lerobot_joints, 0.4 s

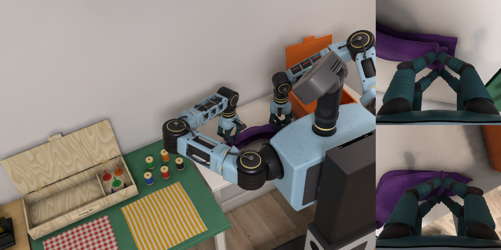R joints 114 30 -124 111 -77 64 20, 417 -101 855, -1 0 -100, -62 -78 1, 0, tips 19 -2 131, 19 14 131, -19 11 132, -19 -5 131. L joints 94 37 -102 104 90 -79 -7, 457 115 855, 1 -1 -100, -29 96 -1, 0, tips 18 5 132, 19 -10 132, -19 -5 132, -19 10 132. Torso joints 633. Base. Camera -580 602 2042, 69 -21 -69, -40 -91 -12
{"right_j1.pos": 113.7, "right_j2.pos": 30.1, "right_j3.pos": -123.9, "right_j4.pos": 111.3, "right_j5.pos": -77.0, "right_j6.pos": 63.6, "right_j7.pos": 20.3, "right_grip.pos": 0, "right_thumb_x.pos": 18.7, "right_thumb_y.pos": -1.6, "right_thumb_z.pos": 131.0, "right_index_x.pos": 18.6, "right_index_y.pos": 13.8, "right_index_z.pos": 131.3, "right_middle_x.pos": -18.6, "right_middle_y.pos": 11.5, "right_middle_z.pos": 131.6, "right_ring_x.pos": -18.6, "right_ring_y.pos": -4.8, "right_ring_z.pos": 131.3, "left_j1.pos": 93.5, "left_j2.pos": 36.9, "left_j3.pos": -101.9, "left_j4.pos": 103.5, "left_j5.pos": 89.9, "left_j6.pos": -79.3, "left_j7.pos": -6.9, "left_grip.pos": 0, "left_thumb_x.pos": 18.4, "left_thumb_y.pos": 5.2, "left_thumb_z.pos": 131.8, "left_index_x.pos": 18.6, "left_index_y.pos": -9.9, "left_index_z.pos": 131.9, "left_middle_x.pos": -18.6, "left_middle_y.pos": -5.1, "left_middle_z.pos": 132.2, "left_ring_x.pos": -18.6, "left_ring_y.pos": 10.2, "left_ring_z.pos": 132.0, "t1.pos": 632.8, "forward.pos": 0.0, "left.pos": 0.0, "turn_left.pos": 0.0}

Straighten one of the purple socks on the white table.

{"right_j1.pos": 111.0, "right_j2.pos": 26.7, "right_j3.pos": -126.1, "right_j4.pos": 110.4, "right_j5.pos": -79.6, "right_j6.pos": 59.8, "right_j7.pos": 22.8, "right_grip.pos": 0, "right_thumb_x.pos": 18.7, "right_thumb_y.pos": 28.9, "right_thumb_z.pos": 107.3, "right_index_x.pos": 18.6, "right_index_y.pos": -31.3, "right_index_z.pos": 95.6, "right_middle_x.pos": -18.6, "right_middle_y.pos": -33.1, "right_middle_z.pos": 94.7, "right_ring_x.pos": -18.6, "right_ring_y.pos": 37.0, "right_ring_z.pos": 92.5, "left_j1.pos": 92.3, "left_j2.pos": 37.2, "left_j3.pos": -105.5, "left_j4.pos": 105.5, "left_j5.pos": 87.7, "left_j6.pos": -76.0, "left_j7.pos": -4.1, "left_grip.pos": 0, "left_thumb_x.pos": 18.5, "left_thumb_y.pos": -28.4, "left_thumb_z.pos": 107.0, "left_index_x.pos": 18.6, "left_index_y.pos": 34.9, "left_index_z.pos": 93.0, "left_middle_x.pos": -18.6, "left_middle_y.pos": 38.4, "left_middle_z.pos": 90.5, "left_ring_x.pos": -18.6, "left_ring_y.pos": -35.1, "left_ring_z.pos": 93.2, "t1.pos": 631.7, "forward.pos": -0.2, "left.pos": 0.0, "turn_left.pos": 0.0}
